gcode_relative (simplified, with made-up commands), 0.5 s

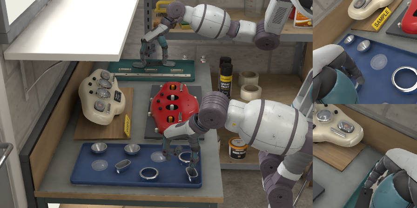R 589 -358 91, -5 25 -97, 97 23 1, 49, tips 22 9 153, 22 101 155, 9 55 78. L 457 386 68, -1 0 -100, -90 43 1, 41, tips 22 -16 153, 21 -100 155, 8 -54 93. Base. Camera 451 1592 925, 6 -88 -48, -100 -6 -1

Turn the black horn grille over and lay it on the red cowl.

T1 G91 G1 X-31.6 Y64.8 Z29.5 A-14.3 B-3.2 C14.4 S33.2
T2 G91 G1 X0.0 Y0.0 Z0.0 A0.0 B0.0 C0.0 S41.5
